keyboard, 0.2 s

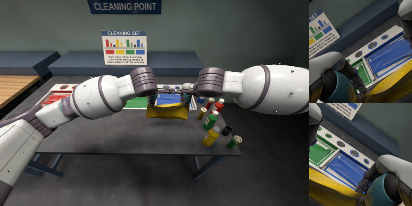R 168 443 426, 0 100 0, 0 0 100, 0, tips 23 53 150, 30 71 154, 6 69 152. L -15 444 425, 0 100 -1, 0 -1 -100, 0, tips 23 -51 151, 31 -69 154, 6 -68 153. Base. Head 0 46. Camera 634, 0 72 70, 100 0 0

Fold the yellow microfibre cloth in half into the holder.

B 0 8 0.0
